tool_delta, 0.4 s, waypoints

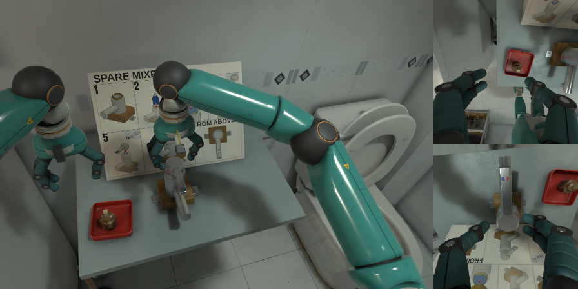R -47 578 489, 2 100 4, -95 3 -30, 56, tips 0 -37 145, 12 36 147, -12 37 146. L -255 555 398, 0 100 0, 95 0 30, 65, tips 0 42 145, 12 -41 146, -12 -40 146. Camera 1583, 7 73 68, 100 -9 0

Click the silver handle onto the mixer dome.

R503446462498502500501t500500500i500500500m500500500 L500500500500500500501i500500500m500500500
